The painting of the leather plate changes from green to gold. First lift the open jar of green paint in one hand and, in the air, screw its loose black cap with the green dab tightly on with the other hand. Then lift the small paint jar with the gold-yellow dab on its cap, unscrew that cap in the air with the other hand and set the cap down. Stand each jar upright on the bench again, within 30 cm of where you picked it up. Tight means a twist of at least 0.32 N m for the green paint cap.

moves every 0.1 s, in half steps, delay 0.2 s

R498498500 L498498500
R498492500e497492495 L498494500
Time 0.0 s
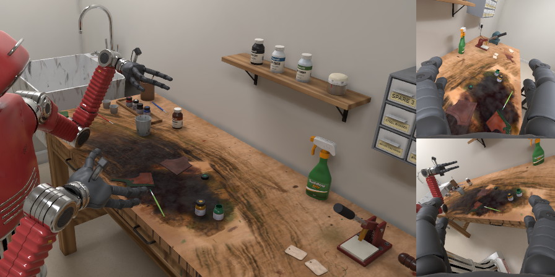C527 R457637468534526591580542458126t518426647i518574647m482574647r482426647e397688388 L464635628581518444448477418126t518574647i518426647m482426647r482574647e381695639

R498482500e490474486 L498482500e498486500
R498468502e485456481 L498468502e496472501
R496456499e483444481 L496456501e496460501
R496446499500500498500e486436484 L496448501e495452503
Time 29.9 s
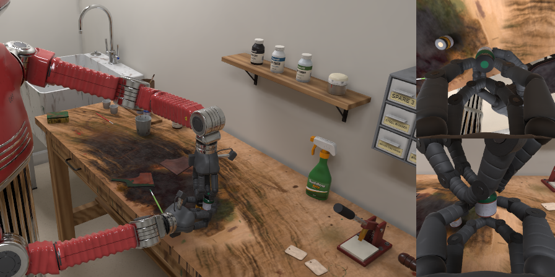C527 R513691515568517572573500431026t518479646i518521646m482505645r482496645e398676439 L511678516501600499500499400024t518518646i518479646m482496646r482505646e450623572

L502498514502598500500
L506496515500596500500
L508496513500596500500
L508496511500596500500
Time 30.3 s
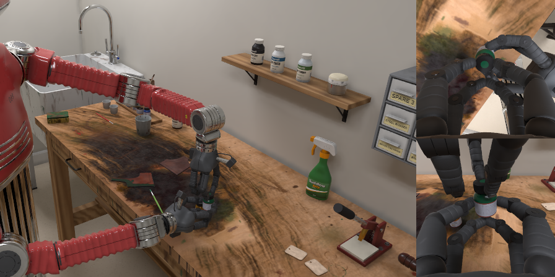C527 R513691515568517571573500431026t518479646i518521646m482505645r482496645e398676439 L511678518500600500442500419024t518518646i518479646m482496646r482505646e451621575

L509496507500592498500
L509496506500576498500
L507496505500556498500
L504496503500532500500
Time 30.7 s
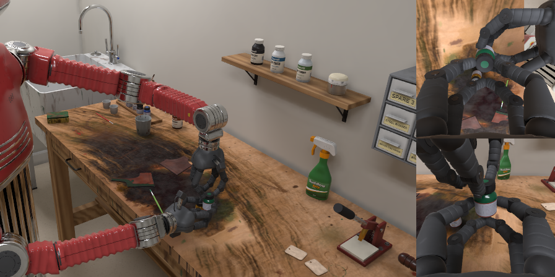C527 R513691514568517571573500431026t518479646i518521646m482505645r482496645e398676439 L513678520500600500405500469024t519518646i518479646m482496646r482505646e451619575

Li500543474
hold
hold
Lt500485494i500524490m500523487r500476487
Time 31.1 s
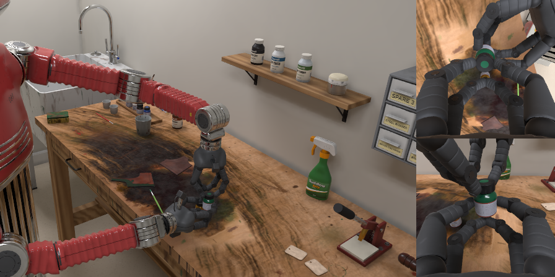C527 R513691515568517571573500431026t518479646i518521646m482505645r482496645e398676439 L514678520500600500401500483024t519518646i518478646m482496646r482505646e451618574

Lt500499500i500501500m500501500r500499500
Lt500501500i500499500m500499500r500501500
hold
Lt500500499m500500499r500500499
Lt500500499i500500499m500500499r500500499
Lt500504500i500496500m500496500r500504500
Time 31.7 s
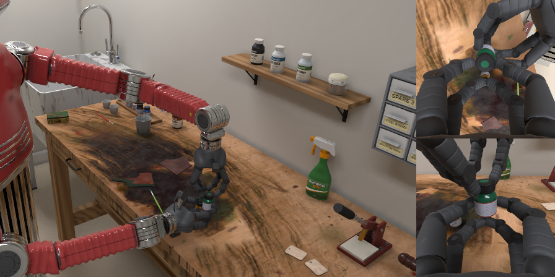C527 R513691514568517572573500431026t518479646i518521646m482505645r482496645e398676439 L514678520500600500401500483029t519521646i518476646m482493647r482508647e451618574

Lt500509500i500490500m500489500r500511500
Lt500513500i500489500m500483500r500517500
Lt500508501i500493501m500482500r500517500
Lt500502501i500498501
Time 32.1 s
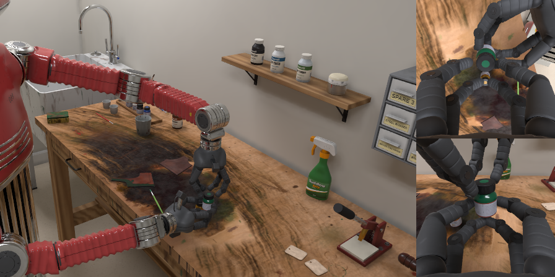C527 R513691514568517572573500431026t518479646i518521646m482505645r482496645e398676439 L514678520500600500401500483044t519529646i518469646m482485646r482516646e451618574

Lt500498500
L496496499500490500500t500497500i500502500
Ri499456475 L494496497500470500500t500497500i500503500
L490498496500446500500i500503500
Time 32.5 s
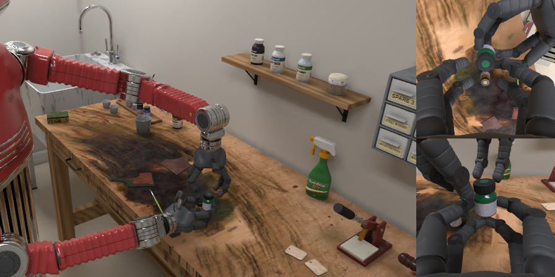C527 R513691514568517572573500431026t518479646i518521646m482505645r482496645e398676439 L514678520500600500402500480048t519531646i518467647m482472646r482528647e451618574

L487498494500422500500i500503500e498516502
Ri499456475 L487498492500406500500t500499500i500503500e496518499
Ri499456475 L489500490500402500500
Ri499456475 L492498487500402500500i500502500
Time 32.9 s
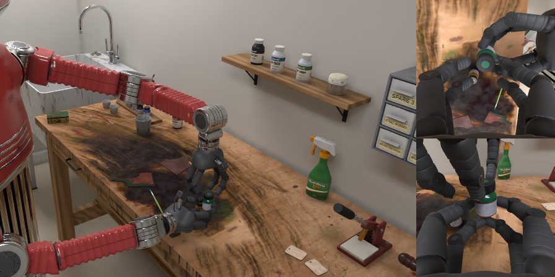C527 R513691514568517572573500431026t518479646i518521646m482505645r482496645e398677439 L512678519500600500431500428042t519528647i518470647m482472646r482528647e451621575

Ri499456475 L492500487500402500500
Ri499456475 L494498487500402500500
Ri498456475 L498498488500400500500
Ri498456475 L500498488500410498500
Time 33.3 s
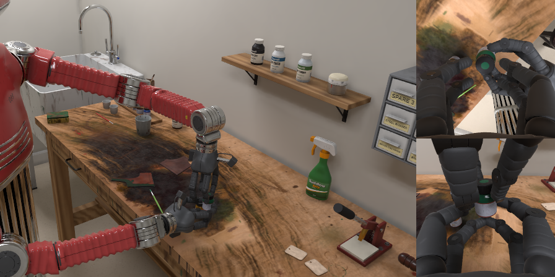C527 R513691514568517572573500431026t518479646i518521646m482505645r482496645e398676439 L511679516500600500494500400040t519528647i518472647m482472646r482528647e451623573

Ri498456475 L500498490500430498500
Ri498456475 L501498494500458500500
Ri498456475 L500498498500480500500
Ri498456475
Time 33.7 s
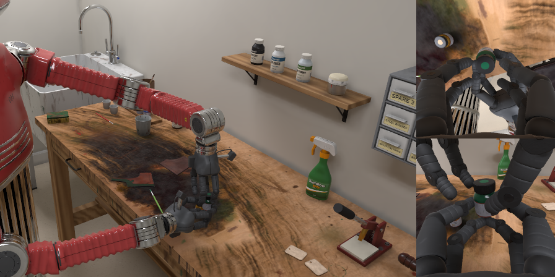C527 R513691514568517572573500431026t518479646i518521646m482505645r482496645e398676439 L511679514501600500536500407040t519528647i518472647m482472646r482528647e450623570

Ri498456475
Ri498456475
Rt501532483i498456475
Ri498456475 Lt500498500i500502500m500501500r500498500
Ri498456475 L494496501t500495500i500505500m500505500r500495500
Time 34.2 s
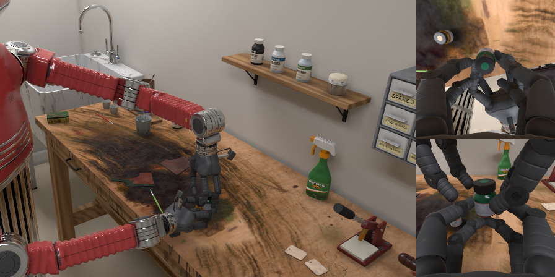C527 R513691514568517572573500431026t518479646i518521646m482505645r482496645e398676439 L511679514501600500538500407040t519528647i518472647m482472646r482528647e450623570

Ri498456475 L492496501t500495500i500505500
Ri498456475 Lt500495500i500505500m500505500r500495500
Ri498456475 Lt500495500i500505500m500505500r500495500
Ri498456475 Lt499500500i500505500m500505500r500495500
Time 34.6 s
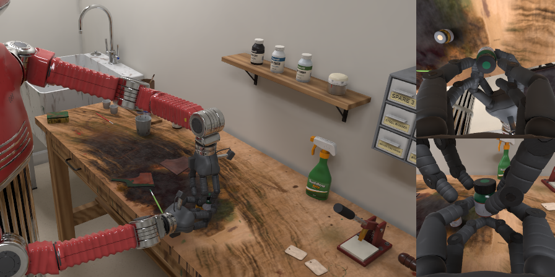C527 R513691515568517572573500431026t519479646i518522646m482505645r482496645e398676439 L510679514501600500538500407031t519523647i518477647m482477646r482523647e450624571

Ri498456475 Lt500501500i500505500m500505500r500495500
Ri498456475 Li500500499m500505500r500495500
Ri498456475 Lm500505500r500495500
Ri498456475 Lm500505500r500495500
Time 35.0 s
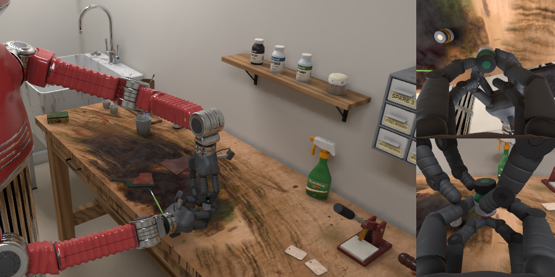C527 R513691514568517572573500431026t519479646i518522646m482505645r482496645e398676439 L510679514501600500538500407029t518524647i518479647m482482646r482518647e450623571

Ri498456475 Lm500505500r500495500
Ri498456475 Li500499500m500505500r500495500
Ri498456475 Lm500505500r500495500
Ri498456475 Lm500505500r500495500
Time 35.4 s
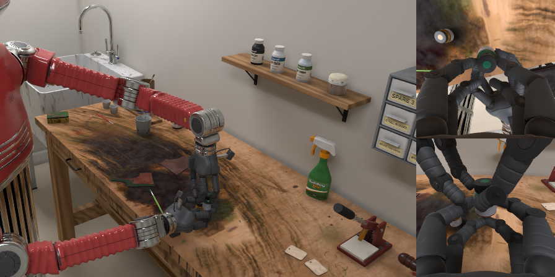C527 R513691514568517572573500431026t519479646i518522646m482505645r482496645e398676439 L510679514501600500538500407030t519524647i518478646m482488647r482512647e450623571

Ri498456475 Lm500505500r500495500
Ri498456475 Lm500505500r500495500
Ri498456475 Lt500493498i500508498m500508496r500492496
Ri498456475 Lt500480493i500526490m500524486r500476486
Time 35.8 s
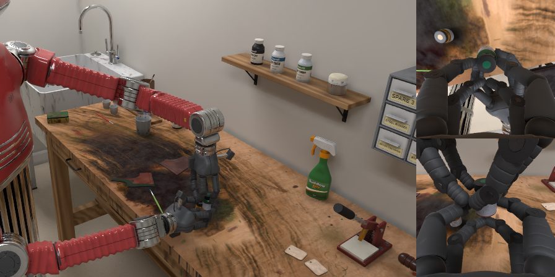C527 R513691514568517572573500431026t519479646i518522646m482505645r482496645e398676439 L510679514501600500538500407031t519524647i518478646m482492647r482507647e450623571

Ri498456475 Lt500469485i500539478m500537472r500463472
Ri498456475 Lt500468483i500542475m500539469r500461469
Ri498456475 Lt500468483m500539470r500461469
Ri499456475 Lr500461470
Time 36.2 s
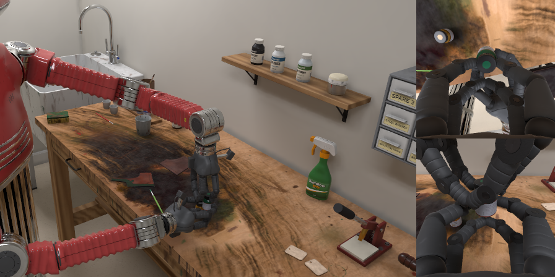C527 R513691515568517572573500431026t519479646i518521646m482505645r482496645e398676439 L510679514501600500538500407024t519520646i518481645m482495645r482505645e450624571

Ri499456475
Ri499456475
Ri499456475
Ri499456475 L498496502500506500500
Ri499456475 L495496505500532500500
Ri499456475 L494496509500560500500
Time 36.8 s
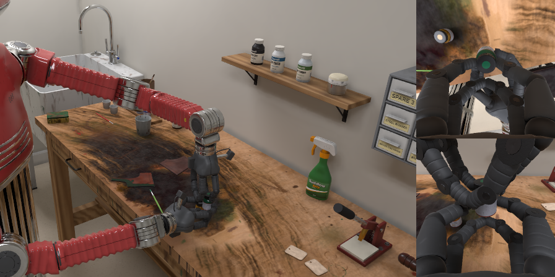C527 R513691515568517572573500431026t519479646i518521646m482505645r482496645e398676439 L510679514501600500537500407024t519520646i518481645m482495645r482505645e450624571

Ri499457475 L496496514500576500500e500502514
L498496514500578500500
L500496512500570500500
L500496510500564498500
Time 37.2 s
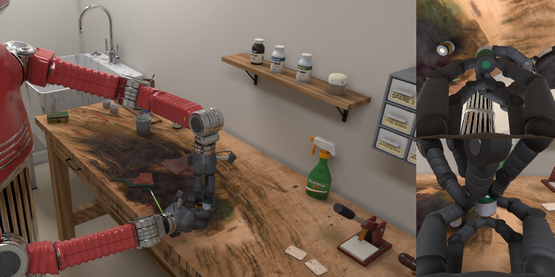C527 R513691515568517572573500431026t519479646i518521646m482505645r482496645e398677439 L510679517500600500488500401024t519520646i518481645m482495645r482505645e450623574

L503496509500562498500
L503496509500562500500
L503496509500560500500
Ri499458477 L503496507500558500500
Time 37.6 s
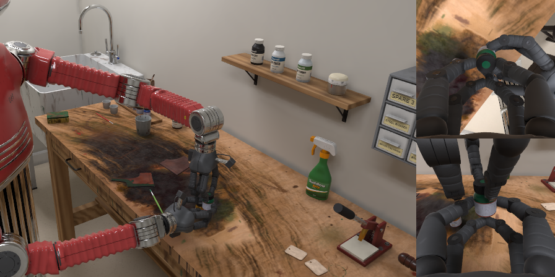C527 R513691514568517571572500431026t519479646i518521645m482505645r482496645e398677439 L511679518501600500450500413024t520520646i518480645m482495645r482505645e451622575

Ri499460479 L503496505500538500500
hold
hold
hold
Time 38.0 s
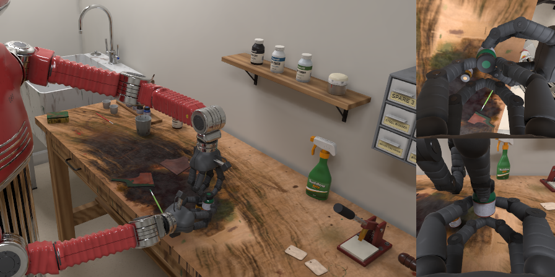C527 R513691514569517571572500430026t519478647i518519644m482505645r482496645e398677439 L511679519500600500425500433024t520520646i518480645m482495645r482505645e451621575

L500496502500514500500
Rt499535482 L500496502500524500500t498469484i501542475
L500496502500520498500i502542475
Li502542475
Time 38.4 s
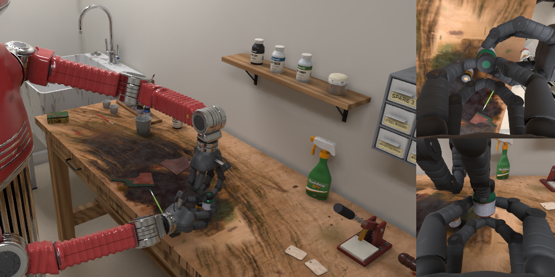C527 R513691514569517571572500430026t519478647i518519644m482505645r482496645e398677439 L512679520500600500422500437024t520520646i518480645m482495645r482505645e451621575

Rt499535481i500461481 Li502542475
Li502542475
L498496500500500500500i502542475
L496494499500486500500i502542475
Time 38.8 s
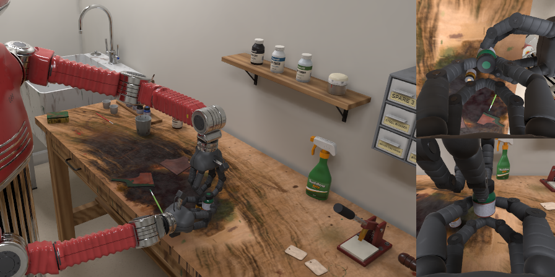C527 R513691515568517571572500431026t518478647i518520644m482505645r482496645e398677439 L512679520501600500419500441023t520520646i518481645m482495645r482505645e451621576

L494494497500470500500i502542475
L492496497500460500500i502542475
Ri500459479 L492496497500460500500i502542475
Ri500458477 L494496499500474500500i503542475
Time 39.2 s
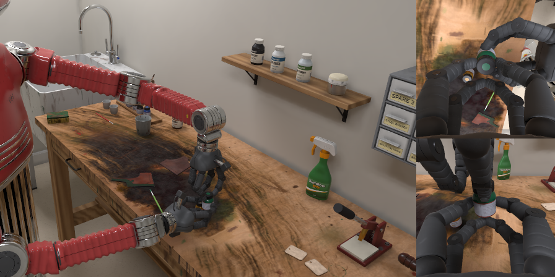C527 R513691515568517571573500431026t518479646i518521646m482505645r482496645e398677439 L511679519501600500431500427023t519520646i518481645m482495645r482505645e451621575

R501498496500500500500 Li503542475
Ri499456476 Li503542475
Li503542475
Lt499472486i503539478m500536474r500464473
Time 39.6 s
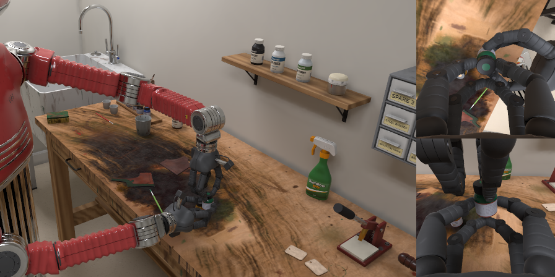C527 R513691515567517572573499432026t518480646i518522646m482505645r482496645e398677439 L511679519501600500440500420023t519520646i518481645m482495645r482505645e451621575

L496496501t499478491i503531485m500529482r500471481
Lt500482493i503526489m500524486r500476486
Lt500485495i503522491m500520489r500479489
Lt500487496i503519493m500517491r500482491
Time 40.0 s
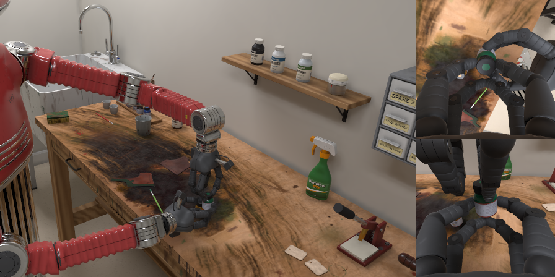C527 R513691515567517572573499432026t518480646i518522646m482505645r482496645e398677439 L511679519501600500440500420024t518520646i518480645m482495645r482505645e451621575

L496496501t500488496i503517494m500515492r500484492
Ri499456476 Lt500489496i503515495m500514493r500485493
Ri499456476 Li503514495m500513494r500487493
Ri499456476 Lt500490497i503513496m500512495r500487494
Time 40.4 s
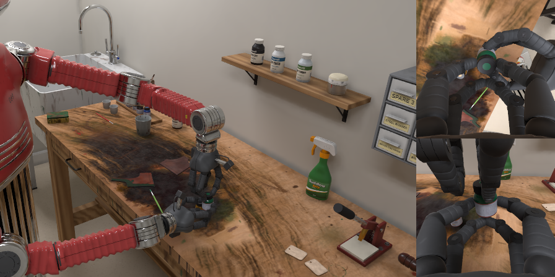C527 R513691515567517572573499432026t518480646i518522646m482505645r482496645e398677439 L511679519501600500440500420026t518521647i518480646m482495645r482505646e451621575

Rt501525489i499465484m500470480r500530480 Li503512496m500511495r500488495
Rt500509497i500487496m500489494r500511494 Lt500491497i503512496r500489495
Rt500499500i500500501m500500501r500500501 Li503512496
Ri500501500m500501500r500499500 Li503512496m500511495
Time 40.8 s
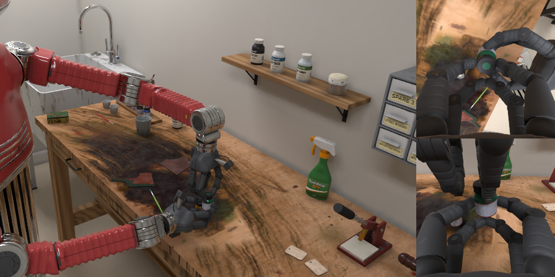C527 R513691515567517572573499432027t518478646i518522647m482505645r482495645e398677439 L511679519501600500440500420026t518522647i518480646m482494646r482505646e451621575

Li503512496
Rt500501499i500501499m500500499r500500499 Lt500493498i503510497m500509496r500491496
Rt500499499i500502499m500502499r500498499 Lt500495499i503506499m500505498r500495498
Rt500494500i500506500m500508500r500492500 Lt500496499i503505499m500504498r500496498
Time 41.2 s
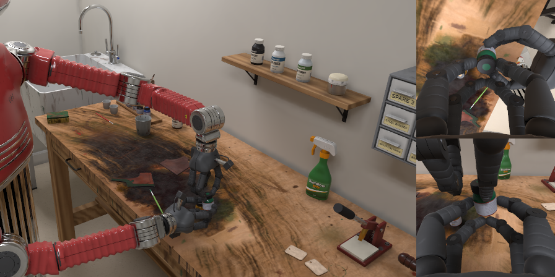C527 R513691514568517572573500431031t518476646i518524647m482507646r482493646e398677439 L511679519501600500440500420026t518521647i518480646m482494646r482505646e451621576

Rt501489501i500509500m500516501r500484501 Li503505498
Rt501484500i500511500m500522501r500478501 Li503505498
R498496502t501489500i500509500m500520501r500480501 Li503505498
Rt500496500i500505500 Li503505498
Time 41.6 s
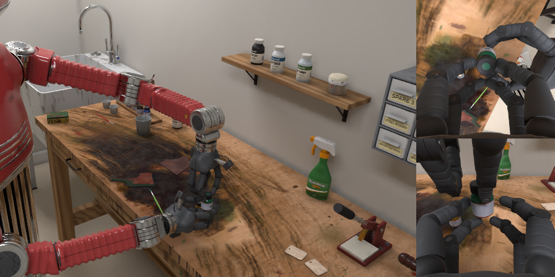C527 R513691514568517572573500431054t518463646i518533647m482524647r482476647e398677439 L511679519501600500440500420027t518522647i518479646m482494646r482506646e451621576

Rt500501500i500501500 L498494502i503506498
Rt500503500i500499500m500503500r500497500 L498482502i503506498
Rt500503500i500498500 L498464500i503506499
Rt500503500 L500446502i503505499
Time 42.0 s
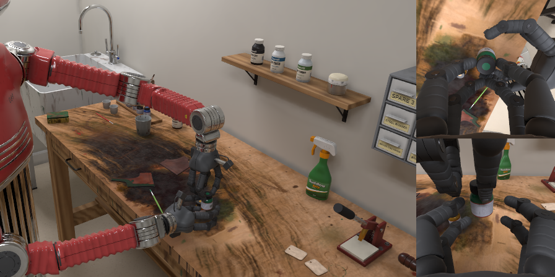C527 R513691514568517572573500431058t518462646i518536647m482533647r482467647e398677439 L511678519501600500440500420027t518522647i518479646m482494646r482506646e451621576

Rt500503500 L498436510500498502500i503505499
L502446529500496502500i503506498
L507464548500492500500i502506498
L511484571500488500500i502506498e495504546
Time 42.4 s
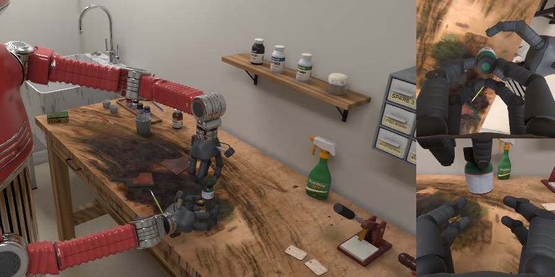C527 R513691514568517572573500431053t518465646i518535647m482534647r482466647e398677439 L511667522500600500441500419027t518522647i518479646m482494646r482506646e452616578

L513500587500484500500i502505498
L512516591500482500500i502505498
L513526587500482500500i502505499
L512538581500482500500i502505499
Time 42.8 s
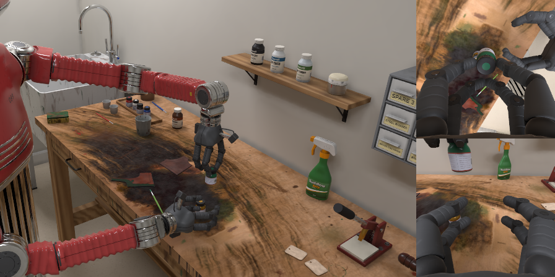C527 R513691515568517572573500431053t518466646i518535647m482534647r482466647e398677439 L514668540500600499452500413027t518522647i518479646m482494646r482506646e450617590

L512548581502480500500i502505499
L512552577500480500500i502506499
L511554575500482500500i502506498
L510554566500484500500i502506498
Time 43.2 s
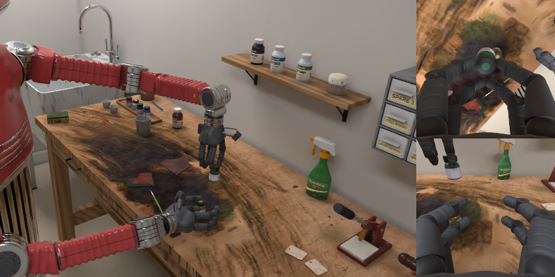C527 R513691514568517572573500431053t518466646i518535647m482534647r482466647e398677439 L517677555500600500463500407027t518522647i518479646m482494646r482506646e447621598

L507556556500486500500i502506498
L504556539500488498500i502505499
L501554520i502505499
L501554508i502505499
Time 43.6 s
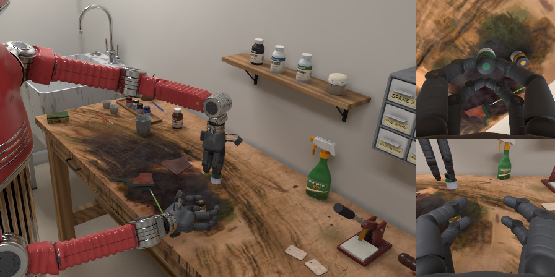C527 R513691514568517572573500431053t518466646i518535647m482534647r482466647e398677439 L519691567500600499473499404027t518522647i518479646m482494646r482506646e444626602

L500554502500500500500i502506498
L498542502i502506498
L498530500i502506498
L498518498i502505499
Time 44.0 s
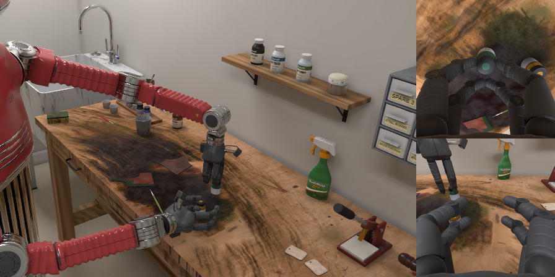C527 R513691514568517572573500431053t518466646i518535647m482534647r482466647e398677439 L519701568499600500474499404027t518522647i518479646m482494646r482506646e444630599

L498514500i502505499
Li502505499
Li502506498
L498496500i502506498
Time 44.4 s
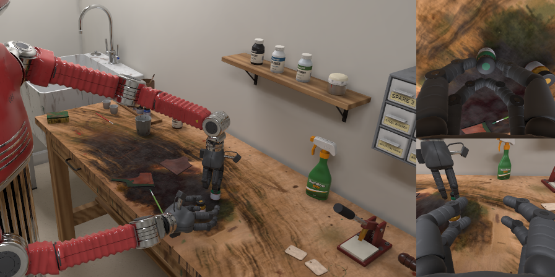C527 R513691514568517572573500431053t518466646i518535647m482534647r482466647e398677439 L519705568500600500474499404027t518522647i518479646m482494646r482506646e444632598

Li502506498
Li502505499
L498498500t500497499i502504499m500503499r500496499
Lt500499500i501501500m500501500r500499500
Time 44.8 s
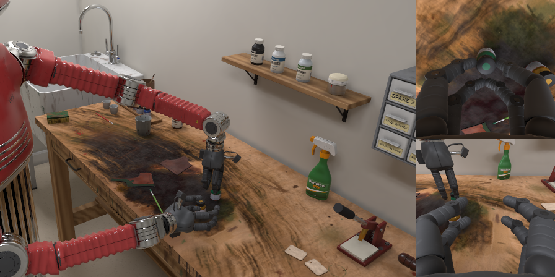C527 R513691514568517572573500431053t518466646i518535647m482534647r482466647e398677439 L519705568500600500474500404027t518522647i518479646m482494646r482506646e443632598

Lt500501500i500500499m500499500r500501500
Li500499500
Lt500501500i500499500m500499500r500501500
Lt500501500i500499500m500499500r500501500
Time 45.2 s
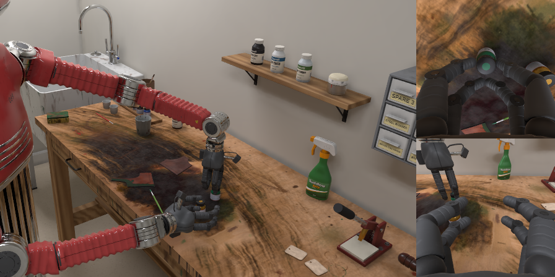C527 R513691514568517572573500431053t518466646i518535647m482534647r482466647e398677439 L519705568500600500474500404029t518523647i518478646m482492646r482507647e443632598

Lt500503500i500497500m500497500r500503500
Lt500506500i500493500m500491500r500509500
Lt500508499i500490500m500484500r500516500
Lt500509499i500489500m500480500r500520500
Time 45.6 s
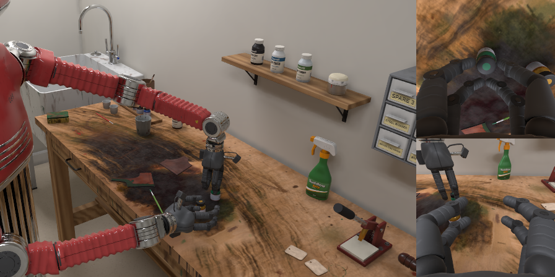C527 R513691514568517572573500431053t518466646i518535647m482534647r482466647e398677439 L519705568500600500474500404035t518526647i518475646m482489646r482510646e443632598

Lt500505499r500516500
Lt500502500i500497500
L498494500t500499500
L498484500t500498500i500502500
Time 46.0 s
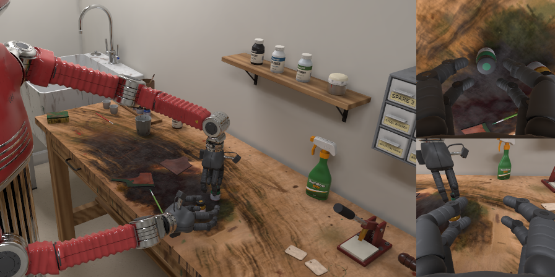C527 R513691514568517572573500431053t518466646i518535647m482534647r482466647e398677439 L519705568500600500474500404053t518534646i518465646m482471646r482529647e443632598

L498468500t500497500
L498450500t500498500i500503500
L495440495
L487446478
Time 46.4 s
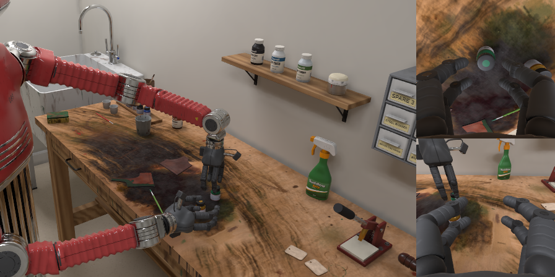C527 R513691514568517572573500431053t518466646i518535647m482534647r482466647e398677439 L519699568500600500474500404049t518531646i518467646m482470646r482531647e444630600

L478460462
L467480442
L460492433
L457500426
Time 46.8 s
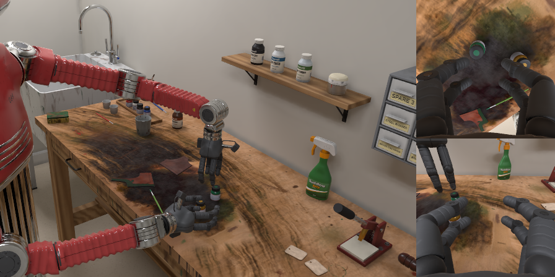C527 R513691514568517572573500431053t518466646i518535647m482534647r482466647e398677439 L515691561500600500474500404047t518531646i518468646m482470646r482531647e444627602

L464500436
L471500451
L479500466
L488498484
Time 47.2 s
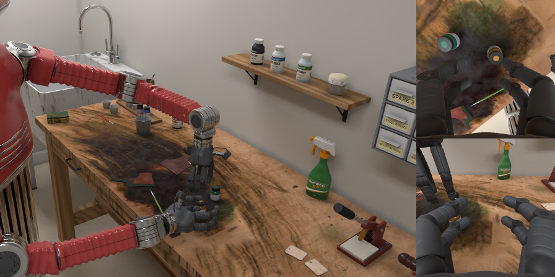C527 R513691514568517572573500431053t518466646i518535647m482534647r482466647e398677439 L507692547500600500474500404047t518531646i518468646m482470646r482531647e444629600

hold
L498496500
hold
L498500500t500499500i500501500m500501500r500499500
L496510499t500498500i500503500m500503500r500497500
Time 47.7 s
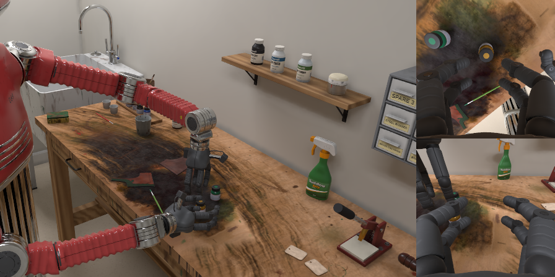C527 R513691514568517572573500431053t518466646i518535647m482534647r482466647e398677439 L506692545500600500474500404047t518531646i518468646m482470646r482531647e444630599

L494524501t500491498i500513498m500513497r500486497e494518497
L494532501t500499500i500502500m500500501r500499500e492522497
L496534501i500499501m500497501
L496528499502500500500r500507501
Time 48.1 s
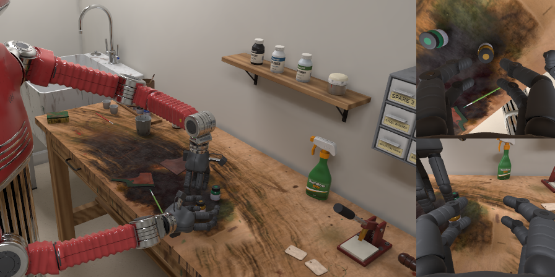C527 R513691514568517572573500431053t518466646i518535647m482534647r482466647e398676439 L505697545500600499474499404034t518525645i518476645m482477645r482523645e443633599

L496526499m500497500
L498522500
L498520502
hold
